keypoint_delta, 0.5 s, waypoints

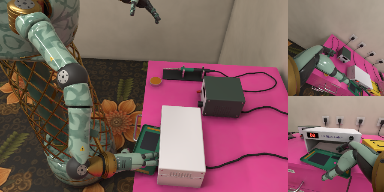R -5 643 381, 34 69 64, 94 -18 -30, 81, tips 13 -11 103, 18 88 105, 3 90 105. L 4 420 758, 25 27 -93, -85 -40 -34, 81, tips 13 10 103, 18 -89 104, 3 -89 105. Camera 664, 0 73 69, 100 0 0

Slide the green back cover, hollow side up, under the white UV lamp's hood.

R431484564571516473519525387t500500500i500500500m500500500 L500500501500500499500500499
